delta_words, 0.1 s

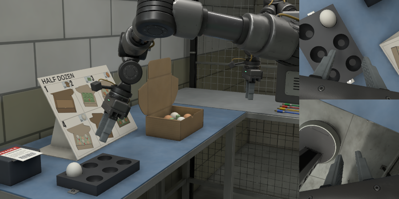R 427 328 1649, -4 100 0, -7 0 100, 25. L -145 345 1137, -41 90 -13, -31 0 95, 53. Base. Camera 1308, 0 20 98, 100 0 0

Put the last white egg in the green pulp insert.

R right 0 L left 33 down 2 near 48 ccw 5 tipleft 1 B500500500
